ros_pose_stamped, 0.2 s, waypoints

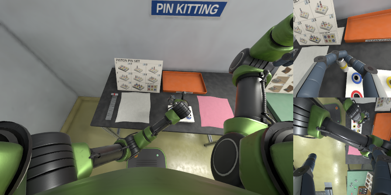R 235 -345 1501, 0 0 -100, 100 0 0, 126, tips 0 -75 146, 12 74 147, -12 74 147. L 501 -200 1027, 78 23 -59, 3 -94 -33, 2, tips 0 11 144, 12 3 142, -12 -20 147. Base. Head 0 57. Camera 104 -3 1655, 54 0 -84, 0 -100 0
right_pose: {position: {x: 0.2346, y: -0.3446, z: 1.5010}, orientation: {x: -0.707, y: -0.707, z: 0.000, w: 0.001}}
right_gripper: {position: 0.1261}
right_thumb: {thumb_x: 0.0000, thumb_y: -0.0748, thumb_z: 0.1456}
right_index: {index_x: 0.0115, index_y: 0.0736, index_z: 0.1467}
right_middle: {middle_x: -0.0115, middle_y: 0.0736, middle_z: 0.1467}
left_pose: {position: {x: 0.5012, y: -0.2000, z: 1.0270}, orientation: {x: -0.889, y: 0.061, z: -0.426, w: 0.158}}
left_gripper: {position: 0.0021}
left_thumb: {thumb_x: 0.0000, thumb_y: 0.0110, thumb_z: 0.1439}
left_index: {index_x: 0.0115, index_y: 0.0032, index_z: 0.1416}
left_middle: {middle_x: -0.0115, middle_y: -0.0196, middle_z: 0.1471}
base: {forward: 0.0000, left: 0.0000, turn_left: 0.000}
head: {pan: -0.001, tilt: 1.000}

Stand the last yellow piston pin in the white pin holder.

right_pose: {position: {x: 0.2347, y: -0.3444, z: 1.5010}, orientation: {x: -0.707, y: -0.707, z: 0.000, w: 0.001}}
left_pose: {position: {x: 0.4501, y: -0.2594, z: 1.0343}, orientation: {x: -0.874, y: 0.140, z: -0.449, w: 0.125}}
left_gripper: {position: 0.0000}
left_thumb: {thumb_x: 0.0000, thumb_y: -0.0033, thumb_z: 0.1376}
left_index: {index_x: 0.0115, index_y: 0.0071, index_z: 0.1400}
left_middle: {middle_x: -0.0115, middle_y: 0.0026, middle_z: 0.1381}
